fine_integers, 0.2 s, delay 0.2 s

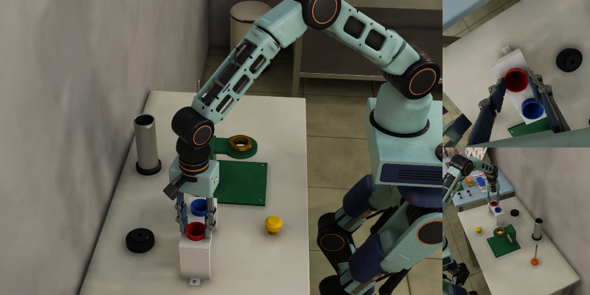R 516 319 133, 1 0 -100, 97 -22 1, 47. Base. Camera 363 1309 1133, 7 -79 -61, -100 -9 0
51588,31905,13260,24510,19528,53,4675,0,0,0

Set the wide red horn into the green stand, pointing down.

51589,31904,13460,24510,19527,55,4096,-4,-13,-1
